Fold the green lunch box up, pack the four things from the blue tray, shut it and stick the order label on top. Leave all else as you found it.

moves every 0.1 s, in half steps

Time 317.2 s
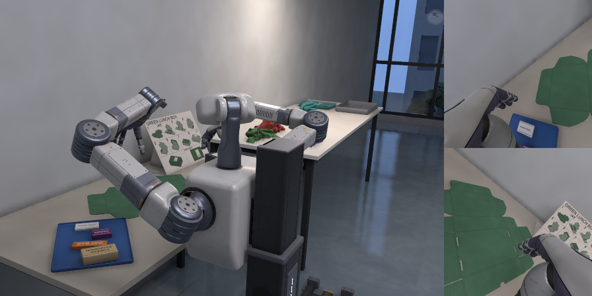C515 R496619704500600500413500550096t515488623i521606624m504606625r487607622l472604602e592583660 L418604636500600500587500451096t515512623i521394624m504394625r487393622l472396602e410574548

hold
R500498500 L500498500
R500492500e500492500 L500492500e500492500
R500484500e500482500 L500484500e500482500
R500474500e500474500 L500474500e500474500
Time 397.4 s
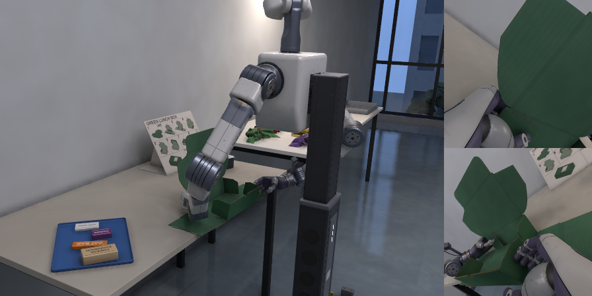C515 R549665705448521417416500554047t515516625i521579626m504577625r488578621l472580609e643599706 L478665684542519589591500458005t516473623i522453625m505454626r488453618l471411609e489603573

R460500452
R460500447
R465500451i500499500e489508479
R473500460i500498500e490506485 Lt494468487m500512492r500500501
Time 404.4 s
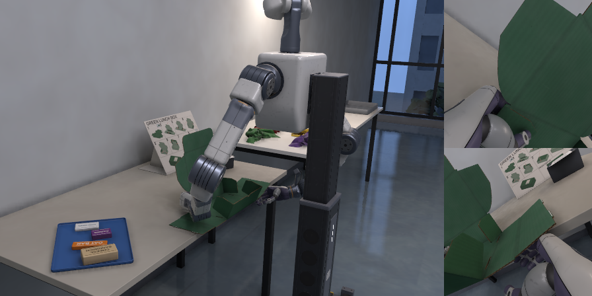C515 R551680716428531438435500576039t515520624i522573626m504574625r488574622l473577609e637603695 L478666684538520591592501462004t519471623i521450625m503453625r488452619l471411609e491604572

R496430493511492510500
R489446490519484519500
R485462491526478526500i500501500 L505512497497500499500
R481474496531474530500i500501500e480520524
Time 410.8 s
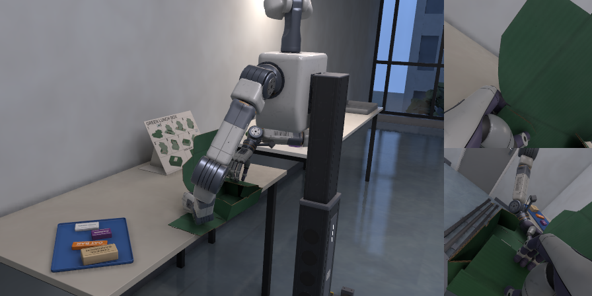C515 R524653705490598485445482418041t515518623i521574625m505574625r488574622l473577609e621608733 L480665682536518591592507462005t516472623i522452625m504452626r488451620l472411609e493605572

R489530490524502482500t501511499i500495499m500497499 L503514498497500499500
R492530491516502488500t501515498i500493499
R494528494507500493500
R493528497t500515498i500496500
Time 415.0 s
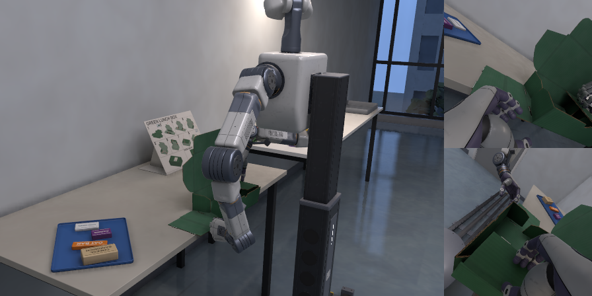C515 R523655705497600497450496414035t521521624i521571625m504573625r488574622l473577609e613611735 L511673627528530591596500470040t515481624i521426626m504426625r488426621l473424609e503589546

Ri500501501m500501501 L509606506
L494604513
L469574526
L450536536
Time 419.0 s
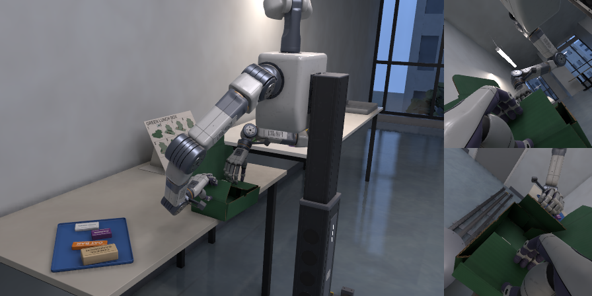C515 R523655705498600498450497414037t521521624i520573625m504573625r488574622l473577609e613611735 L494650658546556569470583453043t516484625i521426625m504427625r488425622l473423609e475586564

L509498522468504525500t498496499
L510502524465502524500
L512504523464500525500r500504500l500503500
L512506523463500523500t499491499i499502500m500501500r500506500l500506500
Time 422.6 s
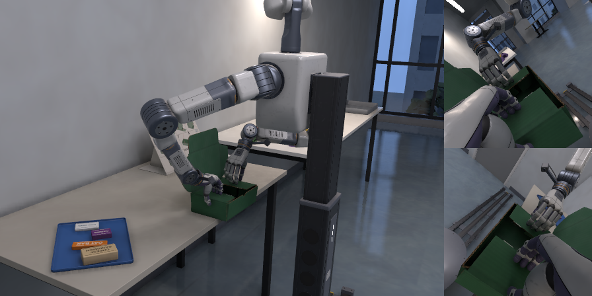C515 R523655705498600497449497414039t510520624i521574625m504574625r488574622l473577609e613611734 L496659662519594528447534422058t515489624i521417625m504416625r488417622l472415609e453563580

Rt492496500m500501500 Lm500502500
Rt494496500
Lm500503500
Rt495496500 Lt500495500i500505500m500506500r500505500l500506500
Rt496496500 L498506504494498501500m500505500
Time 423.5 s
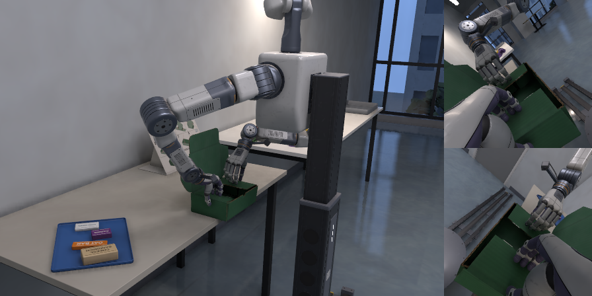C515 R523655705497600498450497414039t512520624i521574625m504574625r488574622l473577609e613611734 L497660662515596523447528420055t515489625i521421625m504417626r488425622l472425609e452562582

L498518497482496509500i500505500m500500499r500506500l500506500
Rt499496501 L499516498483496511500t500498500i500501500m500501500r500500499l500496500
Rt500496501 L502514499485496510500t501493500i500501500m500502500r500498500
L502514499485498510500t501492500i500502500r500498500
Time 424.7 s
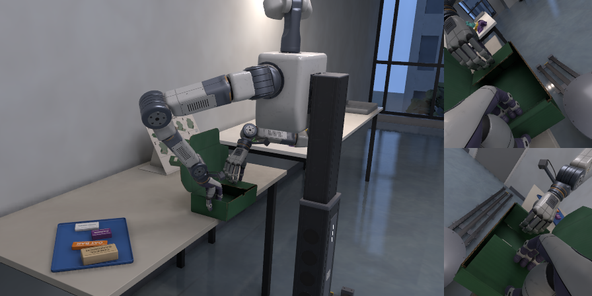C515 R522655705497600498450497414040t514519624i521574625m504574625r488574622l473577609e613611735 L496667660500600500448500415033t516476624i521429625m504426625r487428621l472429609e448559596

L496516498497500502500t500497500i500504500m500502500l500502500
L496516498507500496500t500497500i500504500m500502500l500503500
Rt502496501 L495514496517500489500t500497500i500504500m500503500
Rt502496501 L494514494524500485500t500496499l500502500
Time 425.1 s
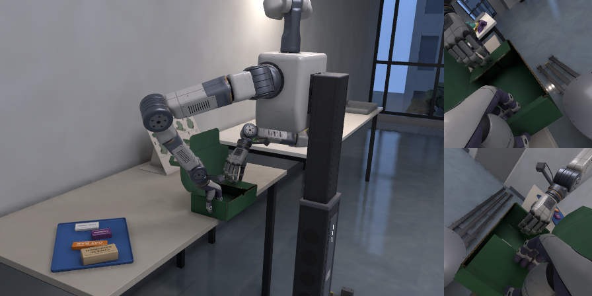C515 R522655705497600498450497413040t514519624i521574625m504574625r488574622l473577609e613611735 L496670659502600503448504415028t516473624i521432625m504429625r487428621l472432609e449562593

L493514493527500483500t500494499i500505499m500503500r500501500l500502500
Rt503497501 L491514494529500482500t500494499i500506499m500503500l500502500
L491514494525500484500l500502500
L492516495519500488500t500495499i500506499m500502500r500501500l500502500
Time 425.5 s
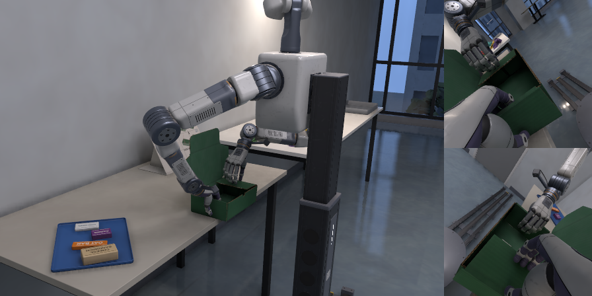C515 R522655705497600498450497413040t514519624i521574625m504574625r488574622l473577609e613611735 L495672658513597521449525417023t516470623i521433625m504432625r487429621l472433609e455570580

L495518496514500492500l500501500
L495520496510500494500i499507499
L495522496508498495500r500501500
Rt504498501 L495522496507498496500
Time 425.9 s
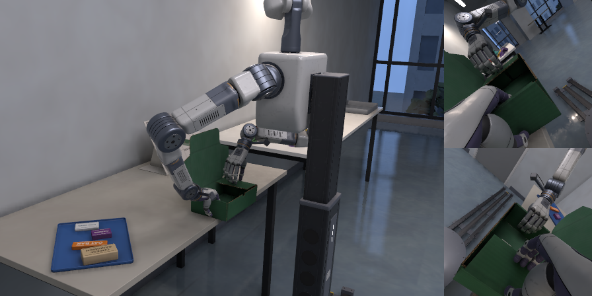C515 R522655705497600498450497413040t514519624i521574625m504574625r488574622l473577609e613611735 L495673658518594530451535420024t515470623i521432626m504431625r488430621l472432609e459574577

L493522497505498497500
hold
L493520497l501502500
hold
hold
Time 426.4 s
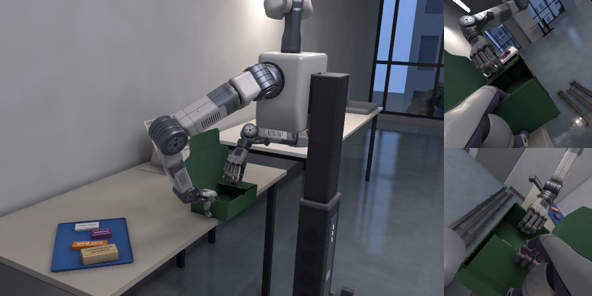C515 R522655705497600498450497413040t514519624i521574625m504574625r488574622l473577609e613611735 L495674658519593533451538421025t515471623i521431626m504431625r488430621l472430609e460575576

Rt505498501 L494516499i500508498l500501500
L496514498494498501500t501486496i500513496m500506498r500502500
L496512498490498504500t502479493i500516495m500508498r500503499l500502500
Rt505499500 L494508499489500505500t502478493
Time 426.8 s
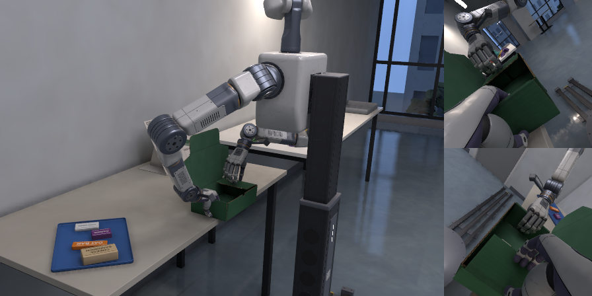C515 R522655705497600498450497413040t515519624i521574625m504574625r488574622l473577609e613611735 L495674658517594529451534420023t515469623i521432625m504431625r487430621l472430610e459574577

L496506500489500505500t502478492i499517495r500503499
L497504499487498506500t503477492i499518495m500509497
L497502499490498506500t503476491l500503499
L496500500492500505500t503475490i500519494
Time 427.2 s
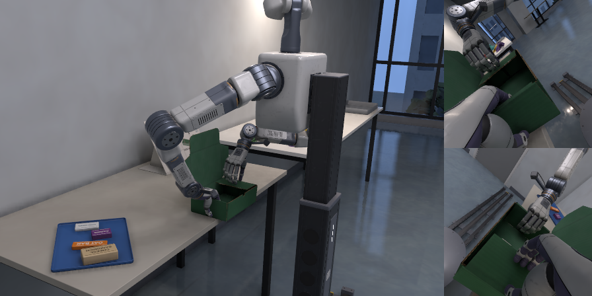C515 R522655706497600498450497413039t515520623i521574625m504574625r488574622l473577609e613611735 L495673658514596523450527418023t515470623i521432625m504432625r487431621l472432609e457572579

Rt505498502 L494500499493500504500t503473489l500502500
hold
Lt503471488i499520494r500503500
L496502498t503470487m500509497l500502500
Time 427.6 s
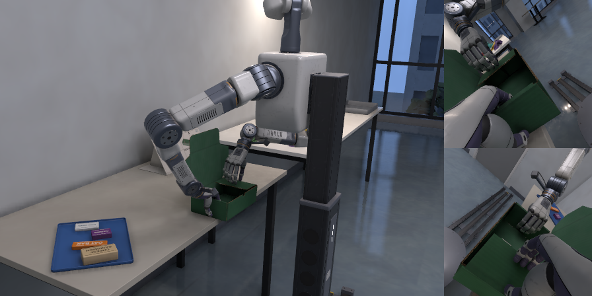C515 R522655706497600498450497413039t515521624i521574625m504575625r488574622l473577609e613611735 L495673658513597521449525418022t515469623i522432625m504432625r487431621l472432609e456571580

hold
Rt504497501 Lt504469486i498521493m500510497r501504499
Lt504468485i498522493l500503500
hold
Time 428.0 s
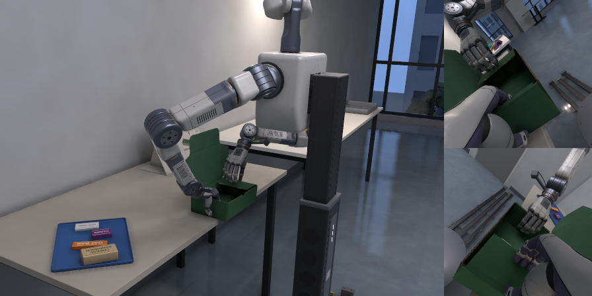C515 R522655706497600498450497413039t515521624i521574625m504575625r488574622l473577609e613611735 L495673658513597521449525418022t515469623i520433625m504432625r488432621l472433609e456571580

hold
hold
Rt504497501 L494500499
L494500499496498500500
L494496499495498503500
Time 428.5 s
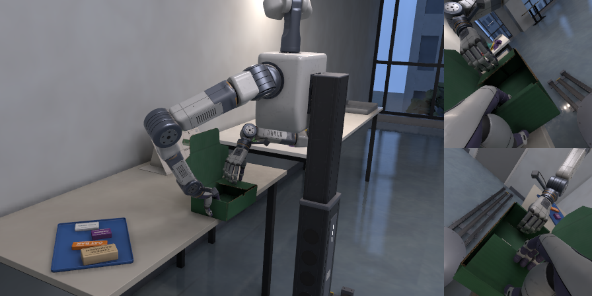C515 R522655706497600498450497413039t515520624i521574625m504575625r488574622l473577609e613611735 L495673658513597520449524417021t515469623i520433625m504433625r488432621l472433610e456570581

L494494499493498504500
Rt504497501 L494492499493498504500t504467484m501509497l501503499
L496494500493498504500
L496494500493498504500
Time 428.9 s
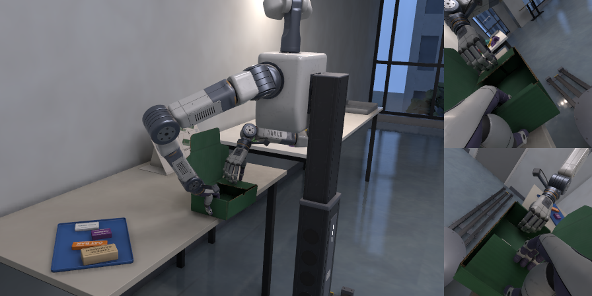C515 R522655706497600498450497413040t515519624i521574625m504574625r488574622l473577609e613611735 L495672658510598517449519416018t515467623i520435625m504434624r488433621l472434609e454568582

hold
Rt503498501 Lt504466484i500523492m500511497r500503500
hold
L496498500498500501500
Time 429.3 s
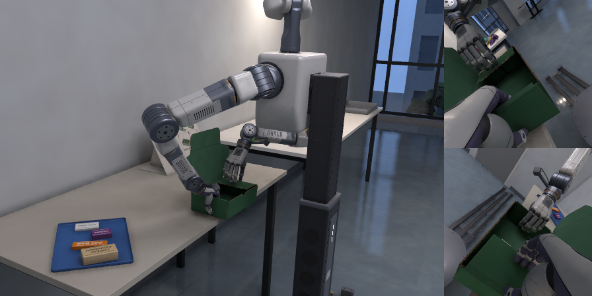C515 R522655705497600498450497413041t515519624i521574625m504575625r488574622l473577609e613611735 L495671658509598515449518416014t515466623i521437625m504436624r488435621l473435609e453567583

Rt503499501 Lr500503499
hold
hold
Rt503500501
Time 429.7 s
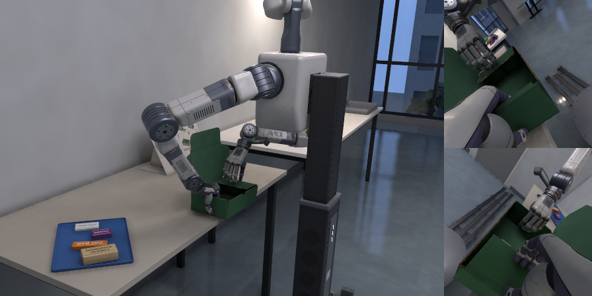C515 R522655705497600498450497413041t515518624i521574625m504574625r488574622l473577609e613611735 L495671658509598515448518416013t515465623i521438625m504437624r488436620l473436609e453567583

hold
Rt503501501 Lt504466483i499521493m500509498l500501500
Lt504469485i499519493m500508498r500501500
Rt503501500 L498502501502500499500t503476490i500514496m500505499r500500501
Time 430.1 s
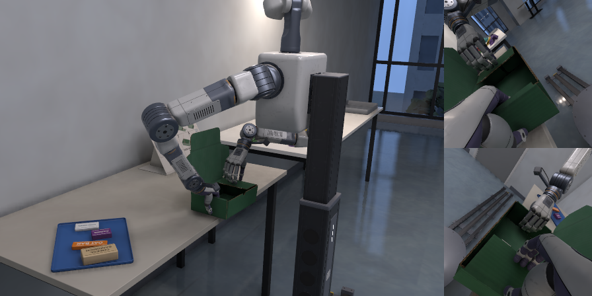C515 R522655705497600498450497413041t515519625i521574625m504575625r488574622l473577609e613611735 L495671658509598515448518416012t515465623i519439625m504438625r488436620l473436609e453567583

L498502501503500498500t502480492i501512496m501503499
Rt503501500 L498504501505500497500t502483494i501510497r500501500
L498504501507500496500t502485495i500508498m500502500
Rt503501501 L498506501507500496500t501487496i500507498m500501500l499500500
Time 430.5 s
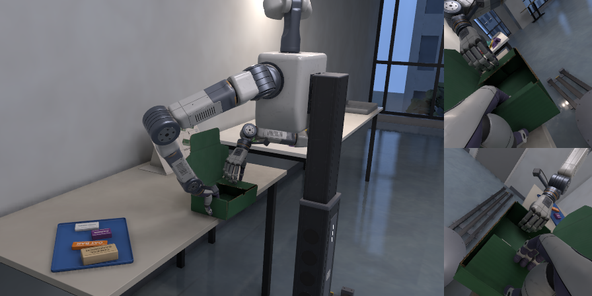C515 R522655706497600498450497413040t515519624i521574625m504575625r488574622l473577609e613611735 L495671658511598519449522417013t515467624i521439625m504438625r488437621l473436609e455568581

Rt503501501 L498504501508500495500t501488496
L498506501508500495500t501489497i499506499
L498506501508500495500i499505499m500501500l501500500
L498510501507500496500t500489497
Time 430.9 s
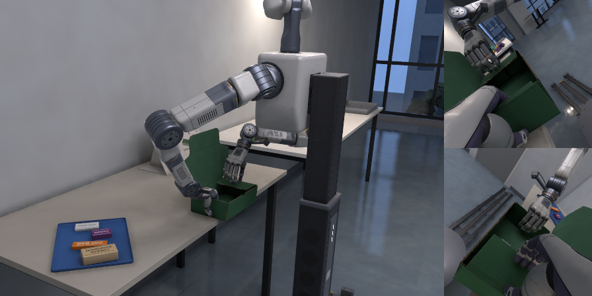C515 R522655705497600498450497413039t515520624i521574625m504575625r488574622l473577609e613611735 L495673658515596525450529419014t515468624i521439626m504437625r488437621l472435609e457571579

L498512501507500496500
L498516501507498496500t500490497
L498518501507498493500l499500500
L497522499506500494500m499500500
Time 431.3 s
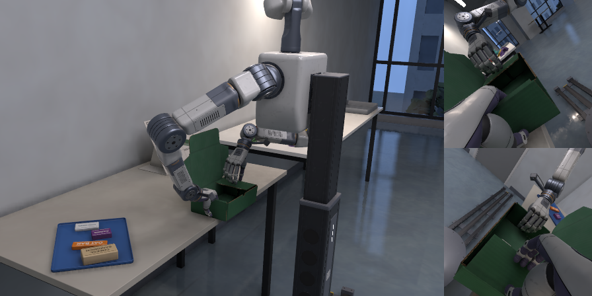C515 R522655705497600498450497413038t515521624i521574625m504575625r488574622l473577609e613611735 L495673658518594530451535420015t515468624i521439626m504438625r488437621l472433609e459573577

L497524499506500494500t501491498i500506498m500502499
Rt504499501 L497524499504498495500l501501500
hold
hold
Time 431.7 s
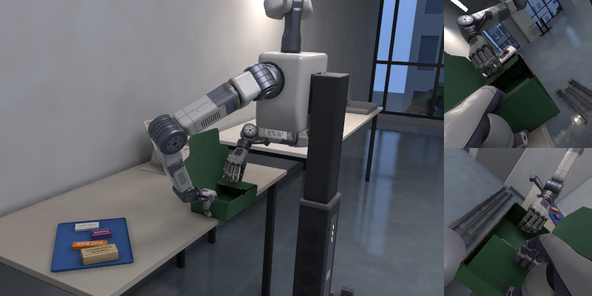C515 R522655705497600498450497413038t514521624i521574625m504575625r488574622l473577609e613611735 L495673658518593532450536421015t516469624i521439625m504438625r488437621l472432609e459574577

Rt504498501 L499522498498496497500t501487497i500507498m500502499l501501500
L499518498496496498500t502475491i499514495m500505498r500502500
Rt505498501 L500516500493498500500t504464483i499520491m500509496r500503499
L498512501491498501500t504464483
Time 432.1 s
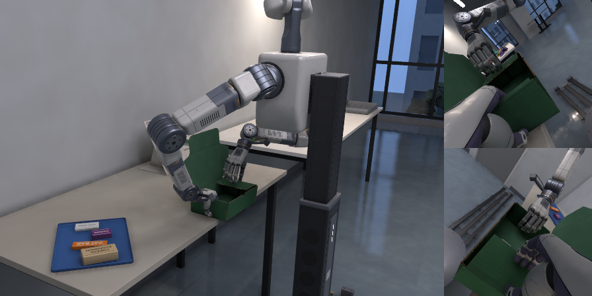C515 R522655705497600498450497413039t515521624i521574625m504575625r488574622l473577609e613611735 L495674658517594529450534420013t516467623i521440625m504439625r488437621l472431609e459574577

Rt505498501 L501508502489498502500r500504499
L501504502489498502500r500503499l500502500
L502500503490498504500
L502498503492500503500
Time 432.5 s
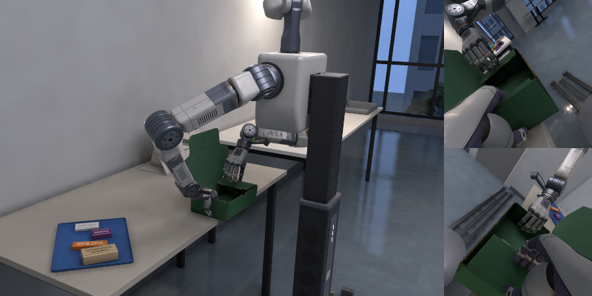C515 R522655705497600498450497413039t515520624i521574625m504575625r488574622l473577609e613611735 L494674658513596523449526418007t516464623i522443624m504441623r488440620l472432609e457572579

Rt504498501 Li497516493r500502500l500502500
L503498505496500498500t504467483i497517493m500506498l500503500
hold
hold
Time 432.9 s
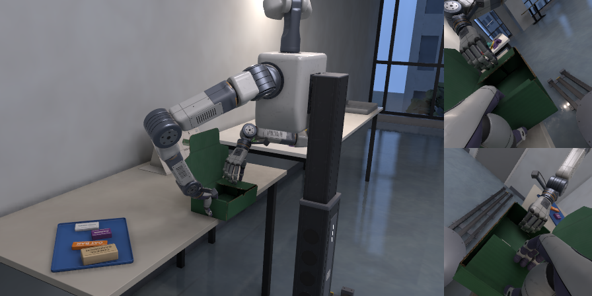C515 R522655705497600498450497413040t515520624i521574625m504575625r488574622l473577609e613611735 L494673657512597520449523417004t515463623i518445624m504444623r488441620l472435609e456570580

Lt505467483i502515494m501505498r500502500l501502500
hold
hold
hold
L502498503505498497500t504470485i500514494r500502500l499501500
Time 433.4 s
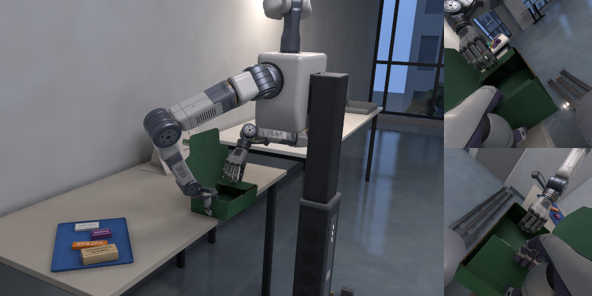C515 R522655705497600498450497413040t515520624i521574625m504575625r488574622l473577609e613611735 L494673658512597520449523417004t515463623i520445624m505444623r488442621l473436609e456570581

L501498502508498495500t503477490i500510496m499503499r500501500
L501496502513500490500t502481493i500507498m499501500
L497496502516500488500t501484494i500505498
L498498501516498488500t501486495i500503499m500499500
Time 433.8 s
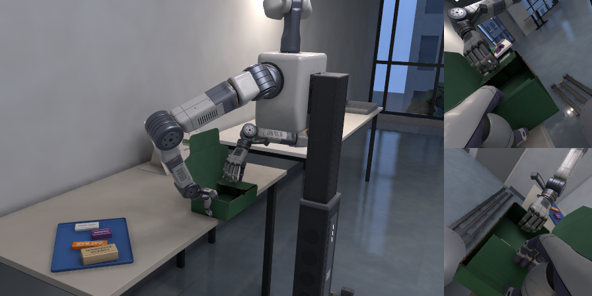C515 R522655705497600498450497413039t515520624i521574625m504575625r488574622l473577609e613611735 L495673658515596525449529419006t516465624i521445624m504444624r488443621l472435609e457572578

Rt503498501 L497500499513496490500t500486495i500501499l500501500
L496506498510496494500t500486496i499500500
L494512499t500487496i500499500l500501500
L494518499r500499500l500501500
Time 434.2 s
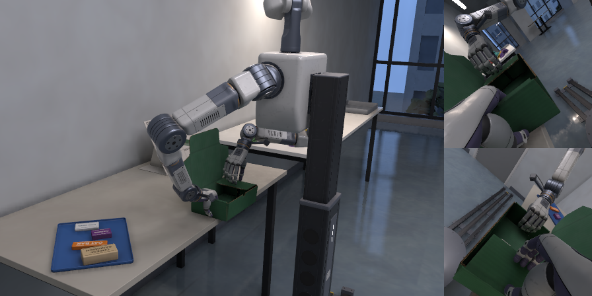C515 R522655706497600498450497413038t515521624i521574625m504575625r488574622l473577609e613611735 L495673658518594530450535421010t516468624i521444624m504443624r488443621l472433609e459574577

L494522499t500488496m500499500
L496522498i500501500m500499501l500501500
L496524498502496496500t500489498i499505499
Rt504497502 L497520499494496499500t500489498
